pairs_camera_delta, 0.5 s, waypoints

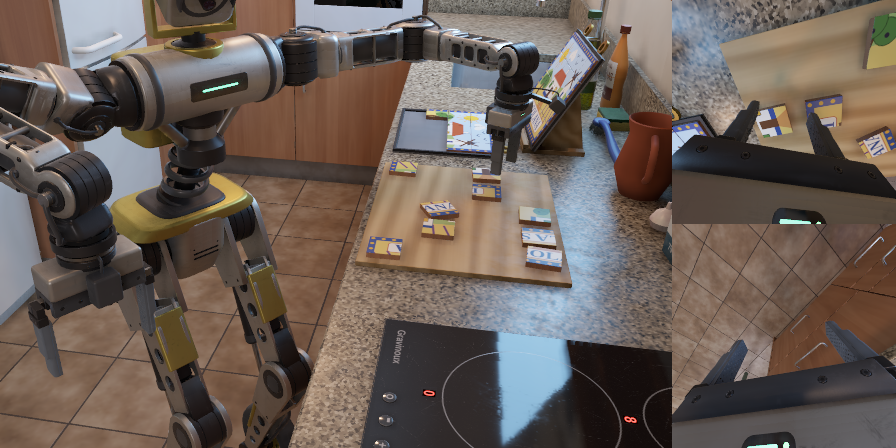R -281 143 817, -1 88 47, 72 -32 62, 110. L 339 -125 1366, 0 87 49, -58 39 -71, 67. Base. Camera 584, 1 -88 -47

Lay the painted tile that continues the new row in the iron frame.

R: position x=+0 y=+0 z=+0 | L: position x=+27 y=+87 z=-128 rotation rx=-0.8 ry=-20.3 rz=-10.6
